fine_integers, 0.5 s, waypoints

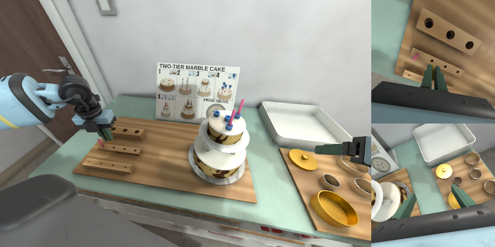R 477 -265 226, 60 0 -80, -1 -100 -1, 88. L 405 429 96, 1 0 -100, 39 -92 1, 7. Base. Head 20 43. Camera 206 28 473, 69 25 -68, 34 -94 0
47679,-26542,22624,-29727,219,-9983,8800,40530,42918,9560,30719,6309,108,735,0,0,0,3458,7500

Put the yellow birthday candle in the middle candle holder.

47676,-26576,22627,-29727,221,-9980,8800,42474,35437,17539,30735,6293,90,634,-7,7,0,3446,7498
